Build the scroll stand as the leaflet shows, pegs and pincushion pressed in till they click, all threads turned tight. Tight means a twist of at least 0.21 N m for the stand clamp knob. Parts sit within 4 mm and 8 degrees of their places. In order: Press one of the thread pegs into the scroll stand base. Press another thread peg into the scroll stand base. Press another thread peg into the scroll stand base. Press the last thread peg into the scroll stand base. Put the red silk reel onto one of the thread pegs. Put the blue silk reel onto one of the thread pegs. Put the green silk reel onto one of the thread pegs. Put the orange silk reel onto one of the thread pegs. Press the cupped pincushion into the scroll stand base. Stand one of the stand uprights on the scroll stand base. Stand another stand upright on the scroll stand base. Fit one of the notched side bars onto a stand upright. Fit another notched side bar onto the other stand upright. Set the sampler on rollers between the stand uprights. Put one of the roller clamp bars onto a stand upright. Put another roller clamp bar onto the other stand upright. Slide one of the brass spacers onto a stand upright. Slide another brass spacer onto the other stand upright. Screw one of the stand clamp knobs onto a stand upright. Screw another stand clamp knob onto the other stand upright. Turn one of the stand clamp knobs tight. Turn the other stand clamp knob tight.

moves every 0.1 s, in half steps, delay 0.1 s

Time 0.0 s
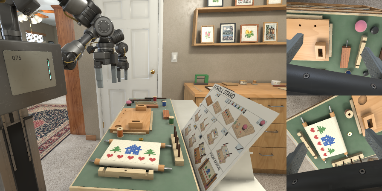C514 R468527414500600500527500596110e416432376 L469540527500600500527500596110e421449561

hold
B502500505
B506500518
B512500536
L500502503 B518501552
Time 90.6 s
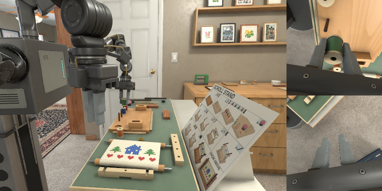C514 R477535336499600500582501443018e433456295 L474566476493597477596500472029e460474546

L483494504499506502500e492492506
Le496492502
L498498499500502500500
hold
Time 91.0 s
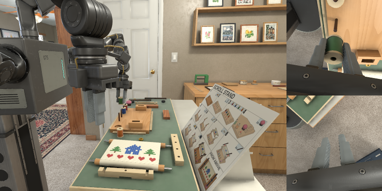C514 R477535336499600500582500443018e433456295 L470565477491597476594501467029e459473548

L500500500
hold
hold
hold
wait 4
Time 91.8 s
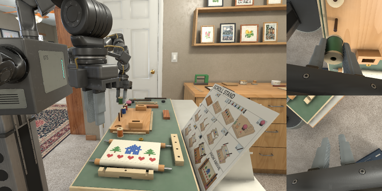C514 R477535336499600500582500443018e433456295 L470565477491597476594501466029e459473548

hold
L499510502
L497522503498500499500
L499530504
L500528503
L500524500
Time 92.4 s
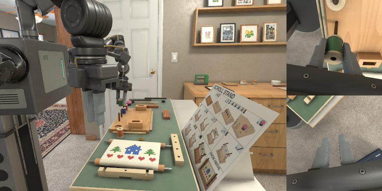C514 R477535336499600500582500443018e433456295 L470569478491597476594500466029e459476549

L498520499501500498500
L500516500
L500514500
L500508500
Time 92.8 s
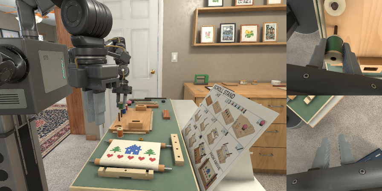C514 R477535336499600500582500443018e433456295 L470573478492597476594500466029e461479548

hold
L500500500
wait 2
L500506500
L500514500
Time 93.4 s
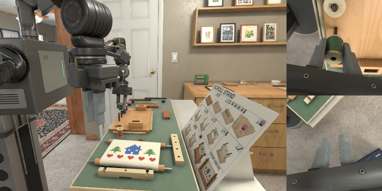C514 R477535336499600500582500443018e433456295 L470574478492597476594500466029e461480548

L500528500
L499538502
L499542502e510526498
L500538500e509524495
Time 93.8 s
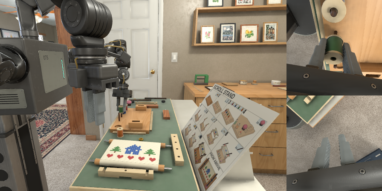C514 R477535336499600500582500443018e433456295 L470579478492597476594500466029e463484547

L500526500e507518495
L499516502e503512500
L500506500
hold
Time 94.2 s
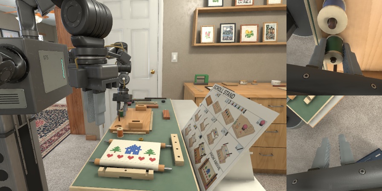C514 R477535336499600500582501443018e433456295 L470585478492597476594500466029e464488547

hold
hold
L500500500500500500513
hold
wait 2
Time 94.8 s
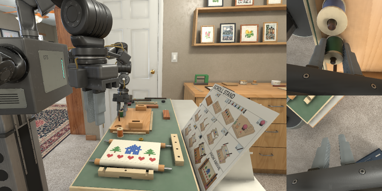C514 R477535336499600500582501443018e433456295 L470586478492597476594500466029e464488547

hold
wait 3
L499488502
L499474502
L500450500
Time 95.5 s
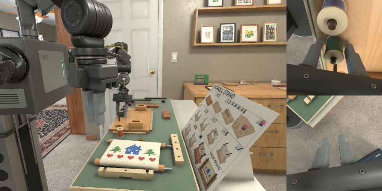C514 R477535336499600500582501443018e433456295 L470585478492597476594500466042e464487547

L499434494
L503436469504496501500
L506452440510490501503e527446427
L511468412513488500500
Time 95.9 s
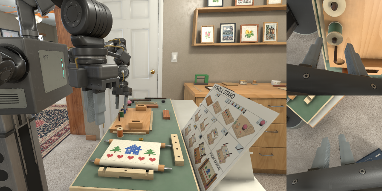C514 R477534337499600500582500443018e433456295 L470573476492597477595500467042e463479546

L512478401514486499500
L511484397515486497500
L511490400514484496500
L510502404514486496500e522490367
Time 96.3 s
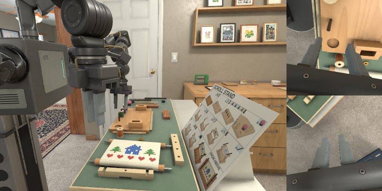C514 R477535336499600500582501443018e433456295 L473568456495599486597502477045e471471521

L510516407513486497500e515502369
L508534413513486497500e512518377
L508546421511488496500
L507542441507492495500
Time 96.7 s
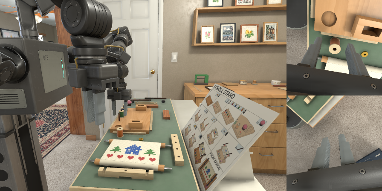C514 R477535336499600500582500443018e433456295 L474571437498600496599502488045e475472494

L504528464503494497500
L502514486501498498500
hold
L500500500
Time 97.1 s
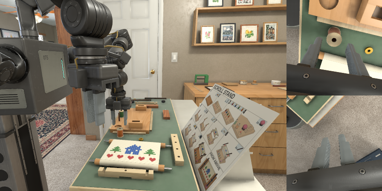C514 R477535336499600500582500443018e433456295 L475578428500600500600500492045e475477481

hold
hold
L500506500
L500514500
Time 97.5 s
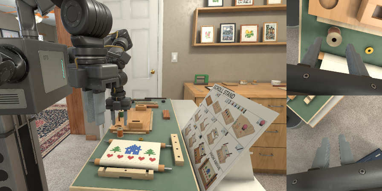C514 R477535336499600500582501443018e433456295 L475578428500600500600500492045e475477481

L499528502
L500540500
L500546500
L500544500
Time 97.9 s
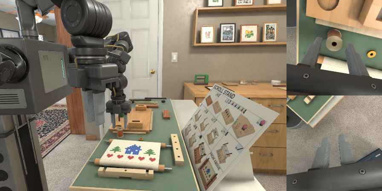C514 R477535336499600500582500443018e433456295 L475583428500600500600500492045e476481480

L499534502
L500520500
L500510500
hold
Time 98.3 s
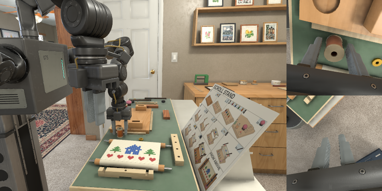C514 R477535336499600500582500443018e433456295 L475590428500600500600500492045e477487479

hold
L500500500500500500460
L500500500500500500460
L499500502500500500460
L499498502500500500460
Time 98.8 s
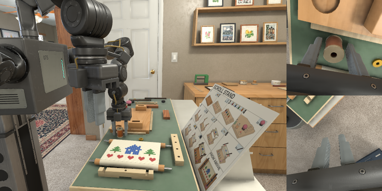C514 R477535336499600500582500443018e433456295 L476591427500600500600500492040e477488479

hold
hold
L500500500
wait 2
L500482500e495480496
L499462504
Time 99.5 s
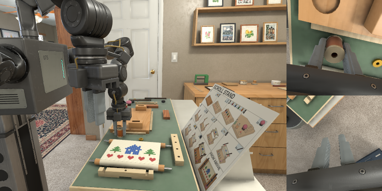C514 R477535336499600500582500443018e433456295 L475591428500600500600500492030e477488479

L494442526
L488434552
L484436572500500500500
L482444584
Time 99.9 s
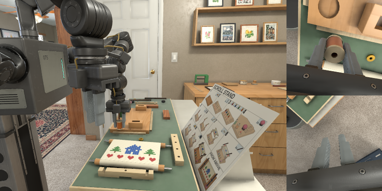C514 R477535336499600500582501443018e433456295 L474580432500600500600500492030e476478485

L481450586e485450584
L482454584
L483472574
L484494562
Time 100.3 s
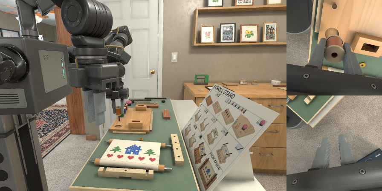C514 R477534336499600500582501443018e433456295 L471569450500600500600500492030e473468503

L491504536
L497504513
hold
hold
